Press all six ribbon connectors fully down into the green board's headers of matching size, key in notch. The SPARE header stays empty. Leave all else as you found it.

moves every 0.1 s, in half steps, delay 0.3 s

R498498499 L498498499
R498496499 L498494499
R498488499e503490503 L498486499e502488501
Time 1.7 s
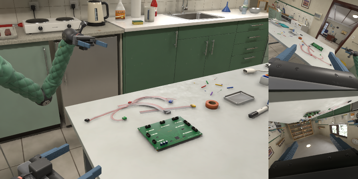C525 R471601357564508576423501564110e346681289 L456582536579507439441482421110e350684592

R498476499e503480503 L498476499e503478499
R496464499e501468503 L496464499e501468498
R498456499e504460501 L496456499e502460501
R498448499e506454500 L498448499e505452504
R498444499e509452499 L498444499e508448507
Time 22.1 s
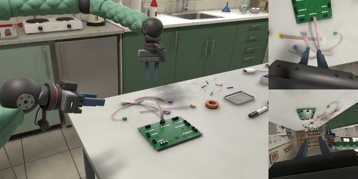C525 R477589404574538556437509577035e354642313 L519604483501596472400500495028e429536587

R508568584486510510500 L477490575466518502500
R508566584486510510500 L478490573465518504500
R508564584488510511500e526524592 L476492572465518504500
R506552575490508512500e537504557 L479492562469516505500
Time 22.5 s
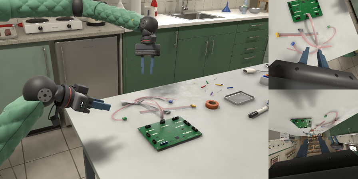C525 R479604422574549546442512581032e359649329 L514602498496586449400500509028e415543601

R504538560491506508500e567460479 L482494551475514505500
R504526541492504504500e602410408 L485494535482512505500
R503526532494504505500e616386396 L488496532484510504500
R503522532496504507500e610386421 L487496534484508504500
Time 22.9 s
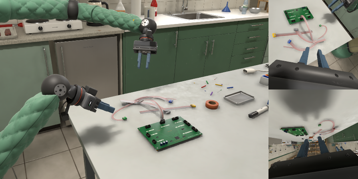C525 R480615438573557538446515583032e367648338 L510601512486573433402500520028e406548608

R503518532496502507500e593406456 L486496538484508505500
R499510525e563438480 L489496530486508504500
R498504512499500502500e531470493
L496494499
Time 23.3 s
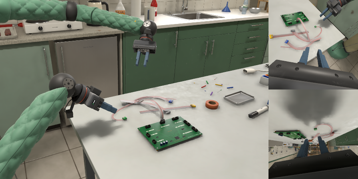C525 R481620445572561533448516584032e388628321 L508601519480564426403500526028e403550610

R497496495
hold
hold
hold
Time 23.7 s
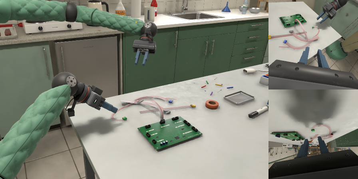C525 R481621447571562532448516584032e391624320 L507601521478561424404500528028e402550610

R496496499 L499498496
R496494499
hold
R499496497
hold
